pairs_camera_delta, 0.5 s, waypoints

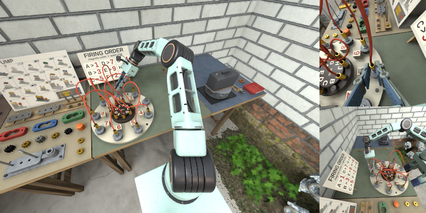R -274 -126 760, -58 75 31, -54 -64 55, 16. Base. Camera 588, 0 -65 -76

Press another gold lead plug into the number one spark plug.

position x=+1 y=+13 z=+14 rotation rx=+0.7 ry=+1.7 rz=-1.4 grip=-16 | base forward=+0 left=+0 turn_left=+0.0
